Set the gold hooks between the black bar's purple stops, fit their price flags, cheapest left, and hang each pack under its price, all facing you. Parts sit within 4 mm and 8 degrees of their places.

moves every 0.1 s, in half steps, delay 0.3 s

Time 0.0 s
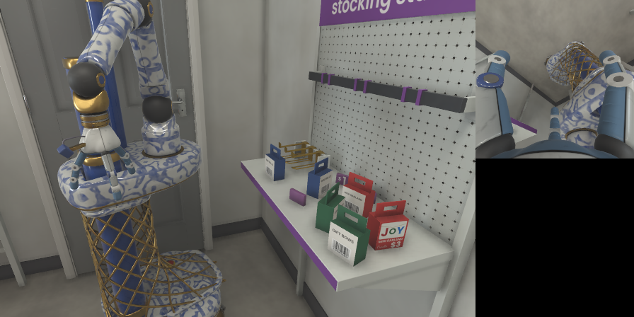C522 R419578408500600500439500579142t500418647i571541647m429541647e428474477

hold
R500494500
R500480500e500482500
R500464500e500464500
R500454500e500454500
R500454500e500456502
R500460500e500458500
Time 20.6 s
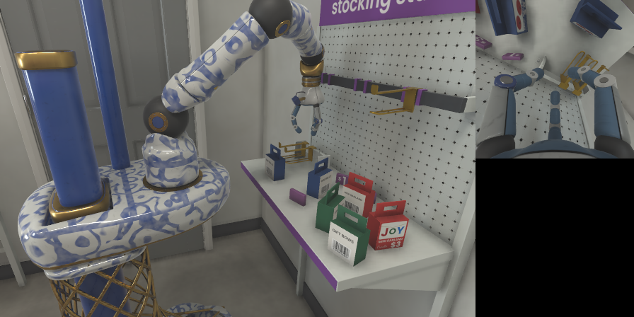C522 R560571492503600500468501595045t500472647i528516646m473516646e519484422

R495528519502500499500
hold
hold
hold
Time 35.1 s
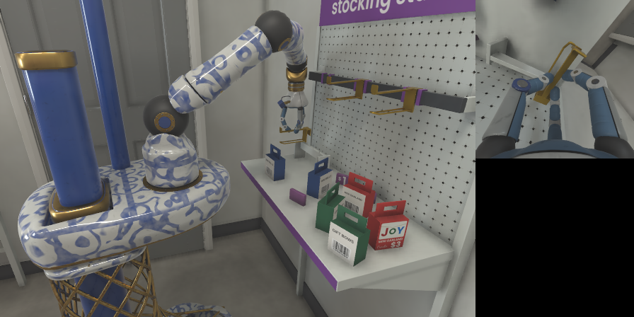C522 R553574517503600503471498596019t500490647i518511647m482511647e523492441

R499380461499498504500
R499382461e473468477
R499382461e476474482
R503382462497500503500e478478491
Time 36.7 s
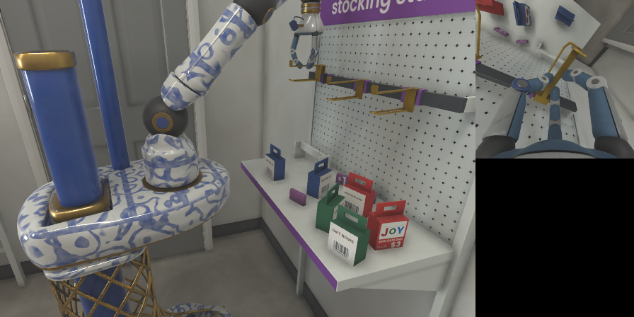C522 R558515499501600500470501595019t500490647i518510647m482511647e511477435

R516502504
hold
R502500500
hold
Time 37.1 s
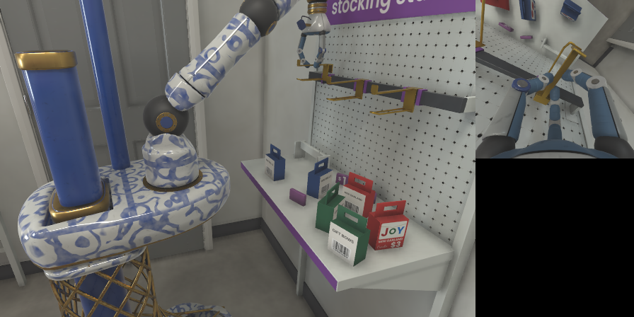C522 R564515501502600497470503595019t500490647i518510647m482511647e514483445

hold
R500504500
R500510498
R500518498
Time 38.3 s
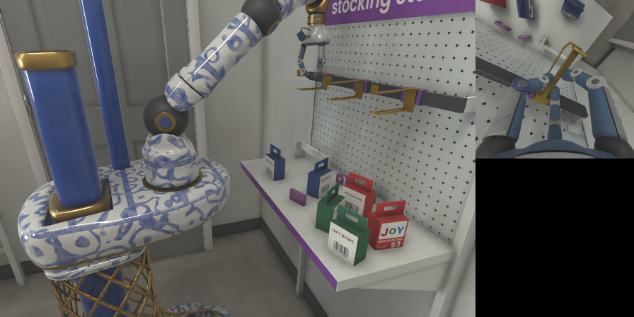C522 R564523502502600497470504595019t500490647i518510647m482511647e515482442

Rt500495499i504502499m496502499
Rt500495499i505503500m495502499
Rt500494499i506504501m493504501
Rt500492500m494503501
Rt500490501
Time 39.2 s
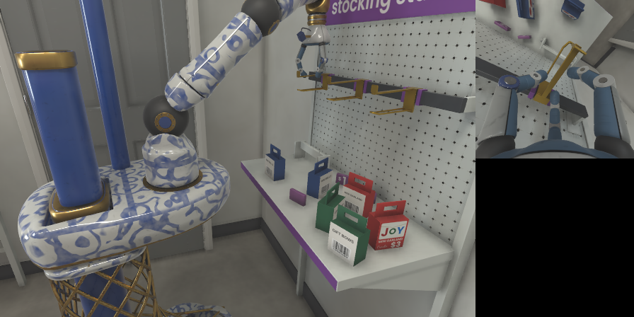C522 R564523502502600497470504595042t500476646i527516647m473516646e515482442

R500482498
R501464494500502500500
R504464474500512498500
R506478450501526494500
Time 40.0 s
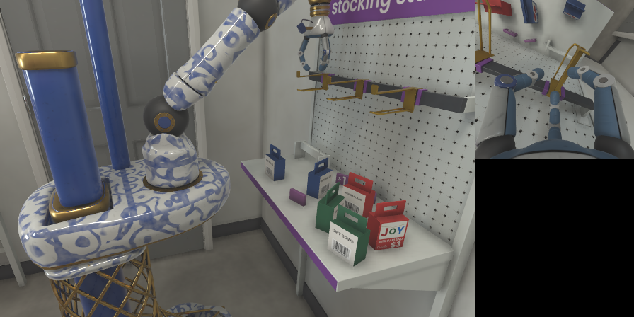C522 R566517495505600497483504598045t500472647i528516647m472516646e513480439

R490604438504570482500e441464461
R502614455504570482500e468484488
R515618479506570485500e504502507
R526618494506570485500e532518522
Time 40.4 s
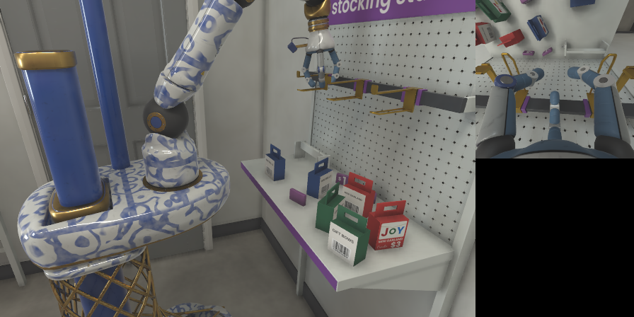C522 R565527478514599496523501597045t500472647i528516647m472516646e502469421

R535618500506570485500e548530532
R536618503508572483500e553538537
R537618499512574482500
R538618495515574481500
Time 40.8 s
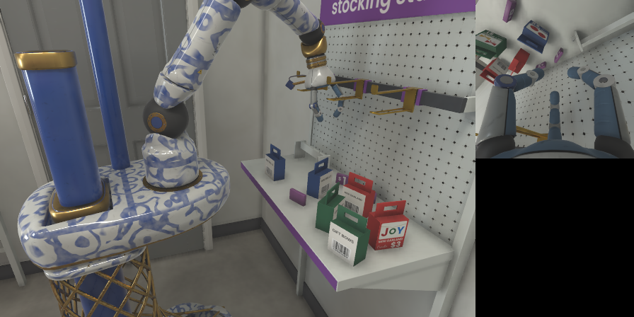C522 R569555472522597489573491568045t500472647i528516647m472516646e501468421

R541616493515574481500
R540610495514570483500
R533590498509552488500
R525562498504532491500
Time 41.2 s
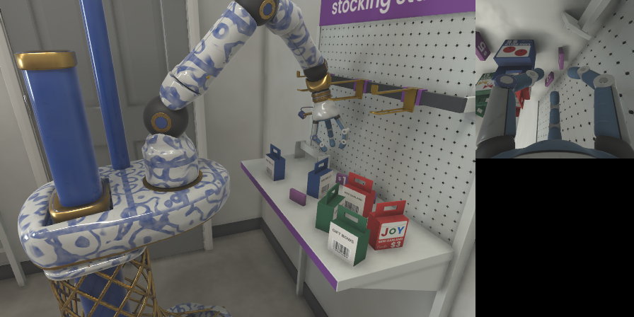C522 R577580471526595484595477520045t500472647i528516647m472516646e512477429

R515532499501516494500e518524511
hold
hold
hold
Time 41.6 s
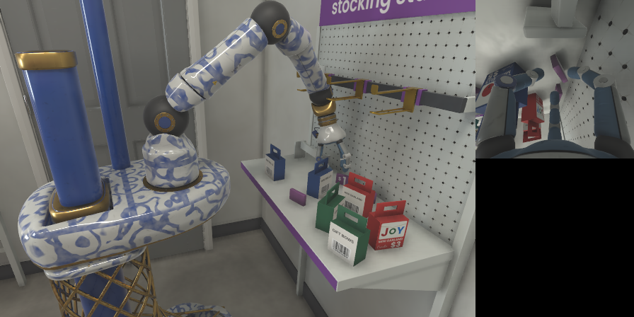C522 R583597470527594480594470486045t500472647i528516647m472516646e520487437

hold
hold
R508512500500502500500t500501500i496497500m504498500
R516526500500506500500
R517534498i499499500m501499500
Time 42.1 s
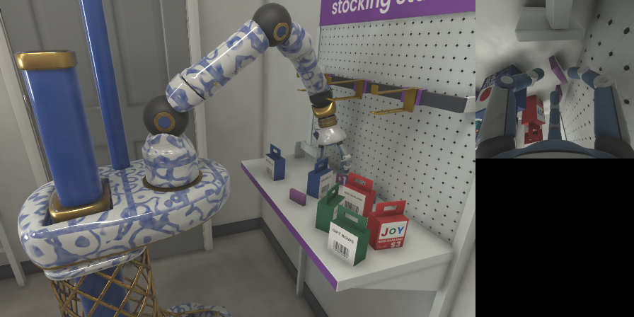C522 R584597470527594480594470485045t500472647i528516647m472516646e521488437

R512532495t500505498i495497498m504497498
R503518495t500501500i499500500m501499500
R500506498t500499500
hold
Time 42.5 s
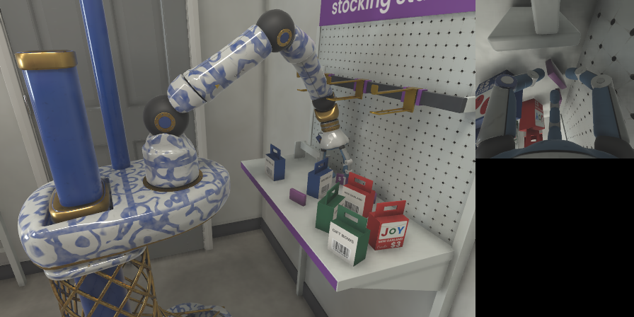C522 R586602470526594479594470482040t500473647i525514647m475514646e524492438

hold
Rt500507501i496497501m504498501
Rt500507501
Rt500508500i496497501m505498501
Ri494497500m506497500
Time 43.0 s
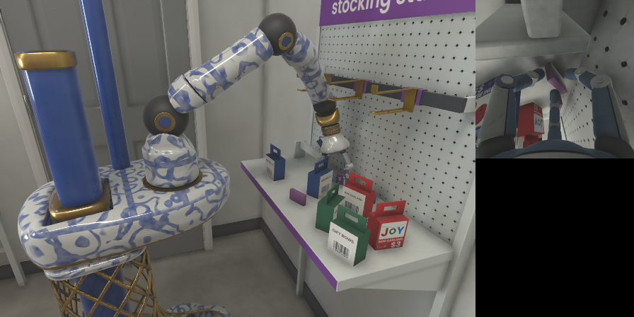C522 R587604469527594479594470482038t500473646i523514647m476513646e525493439

Ri494497499m506497499
Ri493496499
Rt500501500i493496498
Ri493496498
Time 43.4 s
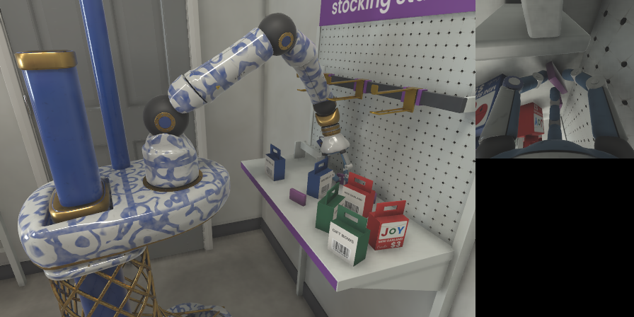C522 R587604469527594479594470482025t500481647i519511648m481511648e525493439

Ri493496497m502499499
Rt500502499m503499499
Rt500503499m505499499
Rt500504498m506500498
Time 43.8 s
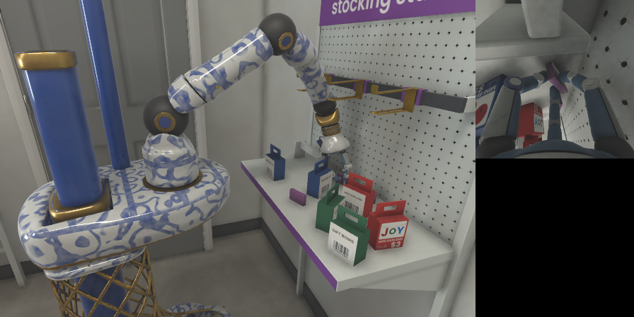C522 R587604469527594479594470482019t500482647i514508647m484509647e525493439

R500496500t500504498m507500498
R496482501t500505498m508501498
R487462503500498498500
R471436501501494496500
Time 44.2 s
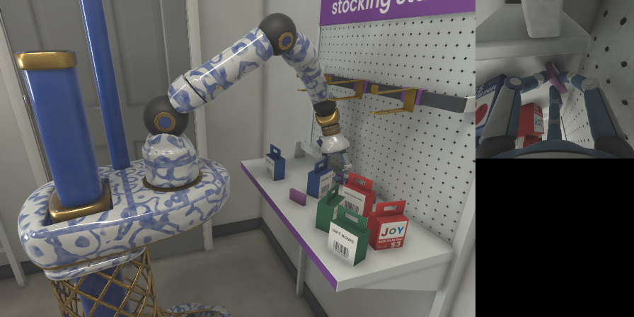C522 R587604469527594479594470482018t500482647i513507647m484508647e525493439

R455414498503490497500
R444402495502486499500e432422465
R436398491500484500500e425424461
R430400491498486501500
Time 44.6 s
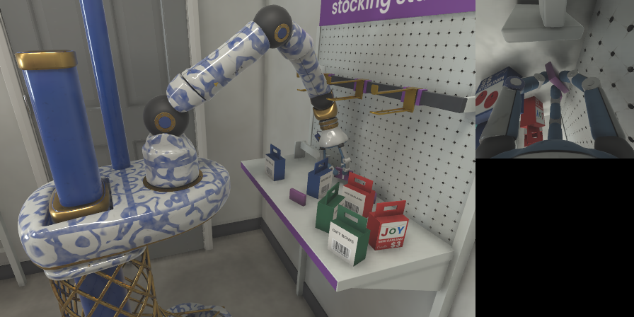C522 R584597470529594480593468484017t500484646i515508648m486510647e520487437

R425404494498488501500
R424406498497494503500
R427404505499502506500
R437398514500512508500
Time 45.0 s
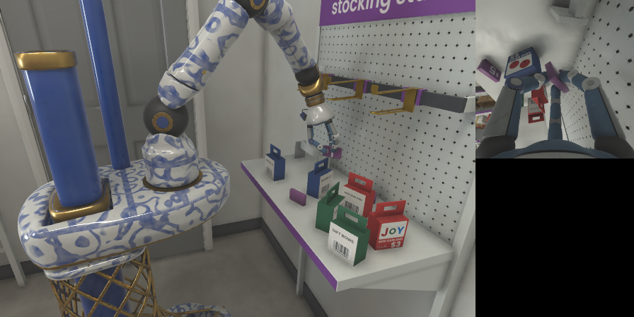C522 R571576468532593484594467494017t500484646i515508648m487510647e504471430

R447392522500522508500
R458390529500528508500
R465388535502532509500
R469390542502536509500
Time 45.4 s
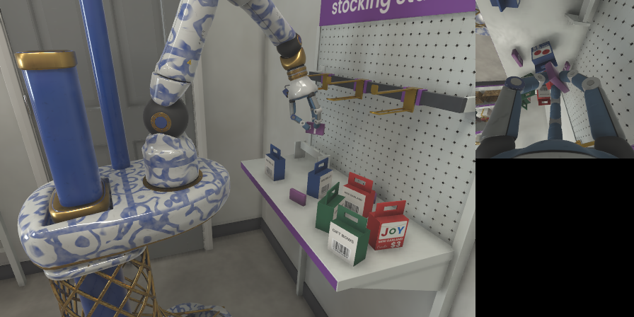C522 R556556469530594484595469494017t500484646i515508648m487510647e485461428

R473392551500540508500e532514520
R477398562497540505500e554524533
R481406570495540505500
R492420574495538503500
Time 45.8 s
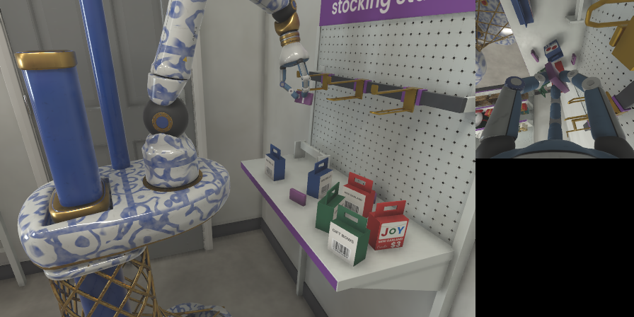C522 R548532476521596479593474473017t500484646i515508648m487510647e480459430

R507442572493534502500
R522470555492530500500
R528494538494524499500e528548579
R520502519497514497500e508526551
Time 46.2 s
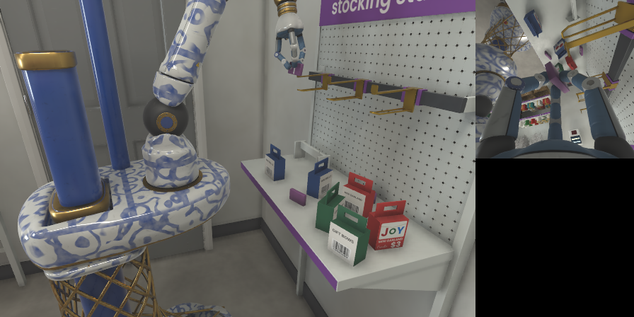C522 R544513490511596473582476449017t500484646i515508648m487510647e491465440

hold
R502498500499502498500
hold
hold
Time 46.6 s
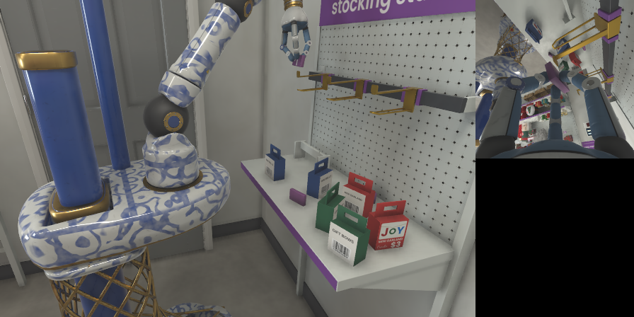C522 R548509498506594468573474437017t500484646i515508648m487510647e499475455

hold
R500502500501500496500
R500504502502498492500
R498504501502498490500
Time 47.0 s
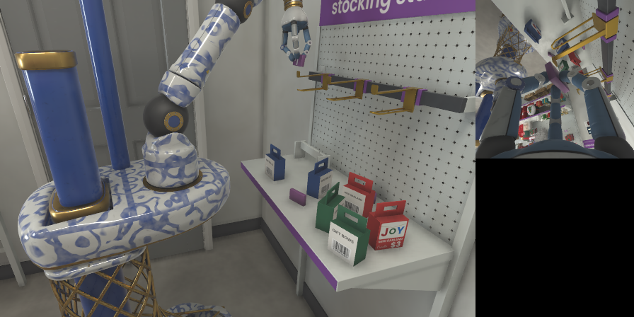C522 R548509498507594467572473436017t500484646i515508648m487510647e499475456

R498506501500500490500
R498506501501500488500
R500506502503500488500
R498504501502498490500
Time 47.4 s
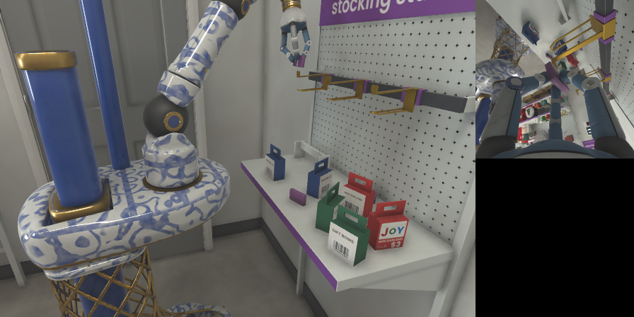C522 R548510499511594468571470437017t500484646i515508648m487510647e497473454

R498504501502498490500
R498506501
R500508500
R502510500
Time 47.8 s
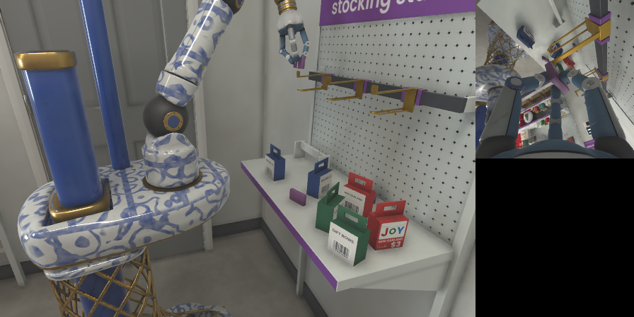C522 R548511499519593469569465436017t500484646i515508648m487510647e493470451

R500510500
R498508500
R500510500
R502512500
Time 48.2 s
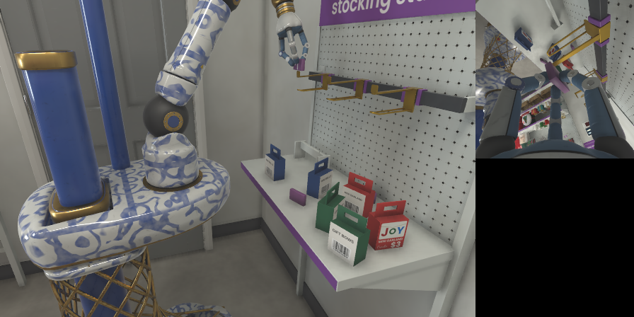C522 R548513499521593470568464436017t500484646i515508648m487510647e492469450

R500510500
R500508500
R500508500
R500510500
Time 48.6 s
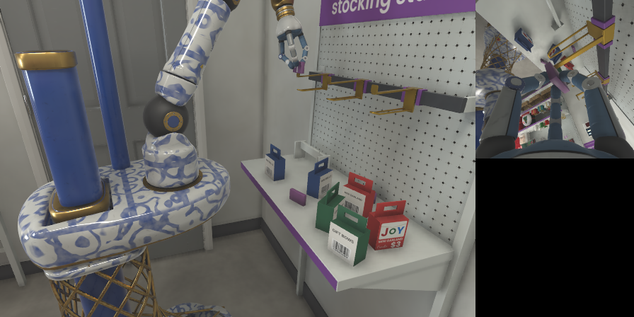C522 R548515499521593470568464436017t500484646i515508648m487510647e492468450

R500510500
hold
hold
hold
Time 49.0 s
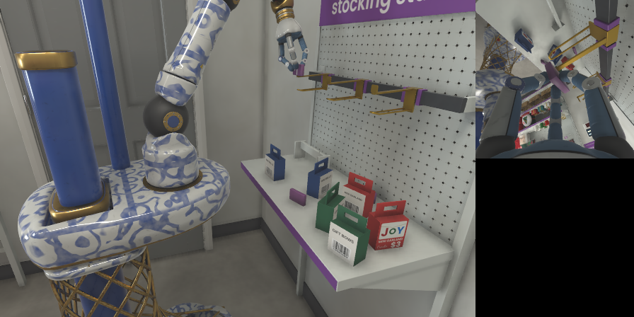C522 R548517499521593470568464436017t500484646i515508648m487510647e492468450

Rt500495498i504502499m496503499
hold
Rt500494498i504502499m496503499
Rt500492500i506503500m495503499
Rt500492502i504503501m493503501
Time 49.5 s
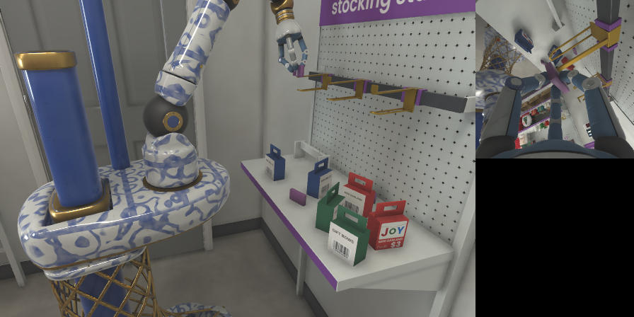C522 R548518499521593470568464436018t500484645i515509648m486510647e492468450

Rm493502501
Rt500497502i502501500
hold
hold
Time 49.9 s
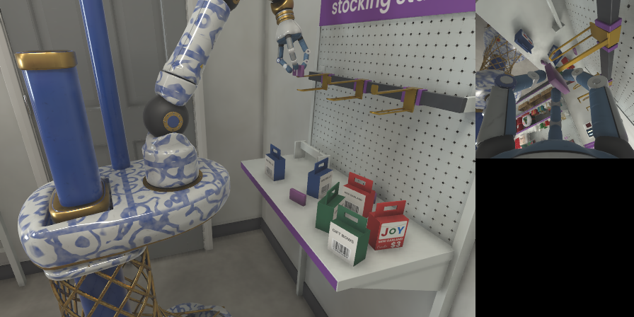C522 R548518499521593470568464436033t500475644i521512647m481514645e492468450

R497482505
R489464510
R476458496501492502500
R463464473501484502500
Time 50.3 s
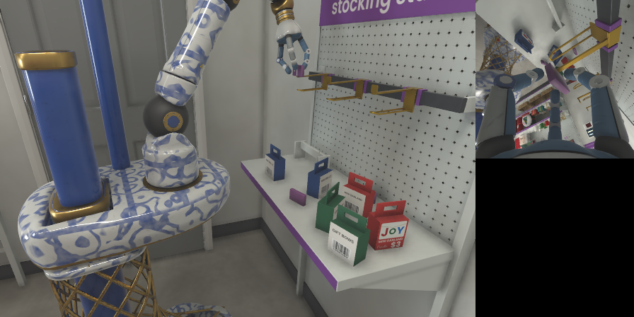C522 R548517499521593470568464436039t500472646i523513647m476515646e492468450

R451484447503476505500
R448512434504468509500
R458548426503460513500
R471578423502454517500
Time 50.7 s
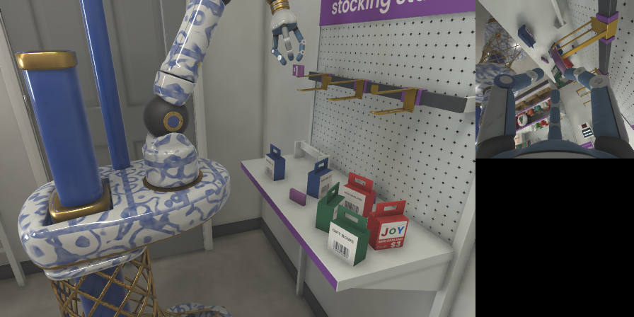C522 R542510497523593472573465442039t500472646i523513647m476515646e488465447

R489598425500454516500
R505608429502454517500
R514610433503454515500
R517608436503454515500
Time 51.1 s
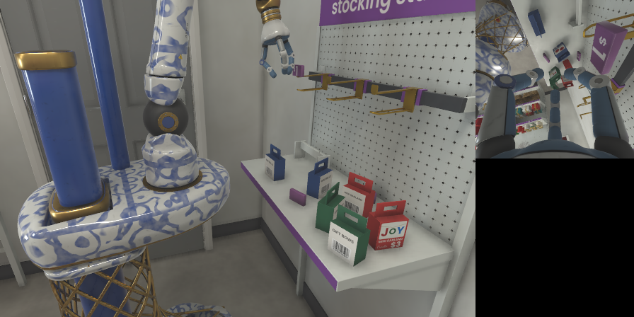C522 R534522481521596481590473466039t500472646i523513647m476515646e470457432

R517608436503454513500
R519610437504454511500
R519608437504454509500
R517608436506454510500
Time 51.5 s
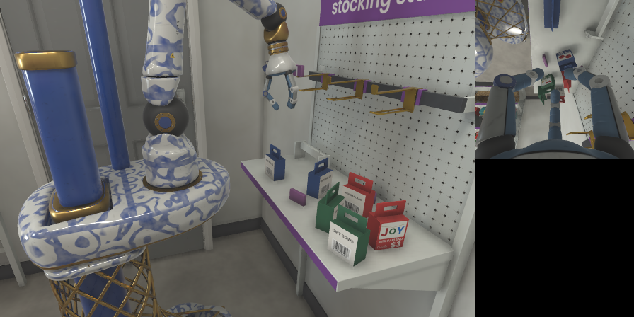C522 R537545468516598488599484498039t500472646i523513647m476515646e466456429

R517610436506454510500
R519610439506454508500e582522474
R518608443505456505500e588530466
R515604446505460503500
